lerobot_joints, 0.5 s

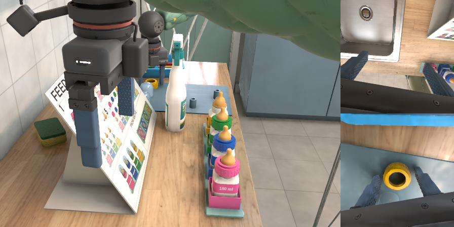R joints 68 45 -90 95 -108 76 -68, 781 -244 932, 0 -1 -100, -86 -50 0, 66. L joints 69 81 -68 115 87 -92 34, 633 526 1208, 0 0 -100, 0 -100 0, 110. Torso joints 886. Base. Camera 492 874 1430, 17 -86 -48, -98 -20 2
{"right_j1.pos": 67.5, "right_j2.pos": 45.4, "right_j3.pos": -89.9, "right_j4.pos": 95.0, "right_j5.pos": -108.2, "right_j6.pos": 75.5, "right_j7.pos": -68.3, "right_grip.pos": 60, "left_j1.pos": 69.0, "left_j2.pos": 80.9, "left_j3.pos": -68.4, "left_j4.pos": 115.4, "left_j5.pos": 87.2, "left_j6.pos": -91.8, "left_j7.pos": 33.8, "left_grip.pos": 100, "t1.pos": 885.8, "forward.pos": 0.0, "left.pos": 0.0, "turn_left.pos": 0.0}

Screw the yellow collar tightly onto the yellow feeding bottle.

{"right_j1.pos": 67.5, "right_j2.pos": 45.3, "right_j3.pos": -89.9, "right_j4.pos": 94.9, "right_j5.pos": -108.1, "right_j6.pos": 75.6, "right_j7.pos": -68.4, "right_grip.pos": 37, "left_j1.pos": 69.0, "left_j2.pos": 80.9, "left_j3.pos": -68.4, "left_j4.pos": 115.4, "left_j5.pos": 87.2, "left_j6.pos": -91.8, "left_j7.pos": 33.8, "left_grip.pos": 100, "t1.pos": 885.8, "forward.pos": 0.0, "left.pos": 0.0, "turn_left.pos": 0.0}
